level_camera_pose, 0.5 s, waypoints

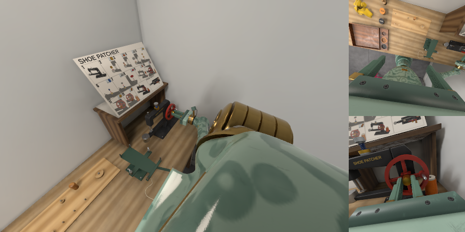R -1 540 633, -87 -1 49, 49 -1 87, 22. L -336 83 66, 0 100 0, 50 0 87, 110. Base. Head -60 42. Camera 1450, 0 67 74, 100 0 0
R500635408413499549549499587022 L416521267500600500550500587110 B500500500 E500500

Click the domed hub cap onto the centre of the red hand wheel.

R498635409413499549549499587011 L416521266 B500500499
